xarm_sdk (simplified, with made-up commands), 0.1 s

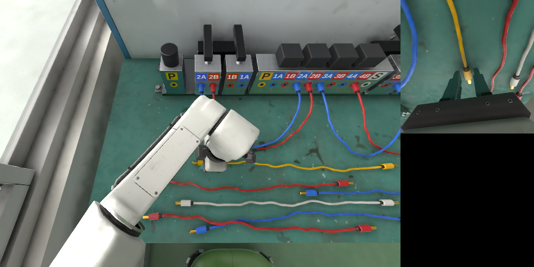R 623 183 24, 0 24 -97, -100 -2 0, 30. Base. Head 0 67. Camera 500 195 543, 39 0 -92, 0 -100 0
arm.set_servo_cartesian([623.2, 182.9, 24.1, -179.9, 14.1, -89.0])
arm.set_gripper_position(274)
base.move(0.0, 0.0, 0.0)
head.move(-0.1, 67.1)

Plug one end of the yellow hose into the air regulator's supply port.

arm.set_servo_cartesian([622.5, 183.3, 17.7, -179.9, 13.6, -89.0])
base.move(0.0, 0.1, 0.0)
